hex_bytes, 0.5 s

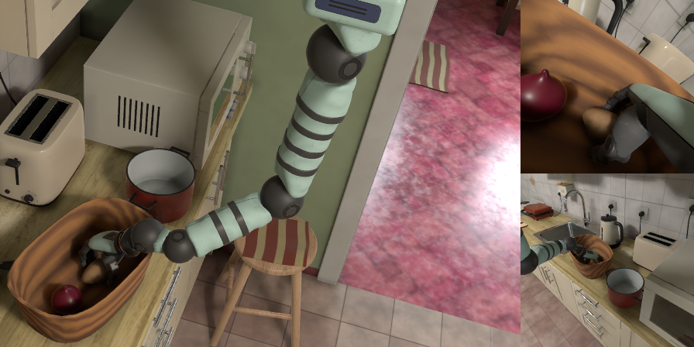R -171 1436 1167, -8 100 -4, -78 -4 63, 69, tips 15 6 125, 24 90 126, 5 90 125, -15 90 122, -37 89 109. Camera 1460, 10 67 74, 99 -15 0

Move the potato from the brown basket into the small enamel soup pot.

8008008008008008006A08018408027FC7B67FE80079780180579380081778F806
